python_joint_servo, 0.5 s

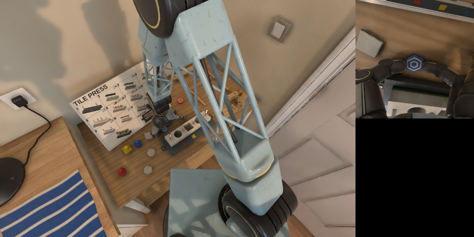R joints -40 37 -4 130 5 13 73, 449 287 807, 1 -2 -100, 76 -65 2, 31, tips 0 -30 157, 30 119 162, 0 25 159, -30 119 161. Torso joints 510. Base. Head 1 59. Camera 8 205 1646, 52 1 -85, 2 -100 0
arm.servo_j([-0.707, 0.647, -0.068, 2.263, 0.083, 0.232, 1.273])
arm.gripper.move(0.031)
arm.move_thumb(0.000, -0.030, 0.157)
arm.move_index(0.030, 0.119, 0.162)
arm.move_middle(0.000, 0.025, 0.159)
arm.move_ring(-0.030, 0.119, 0.161)
torso.move(0.510)
base.move(0.000, 0.000, 0.000)
head.move(0.023, 1.024)

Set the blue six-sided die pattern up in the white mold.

arm.servo_j([-0.578, 0.482, -0.020, 2.322, -0.037, 0.328, 1.034])
arm.gripper.move(0.015)
arm.move_thumb(0.000, -0.024, 0.156)
arm.move_index(0.030, 0.104, 0.172)
arm.move_middle(0.000, 0.018, 0.157)
arm.move_ring(-0.030, 0.104, 0.172)
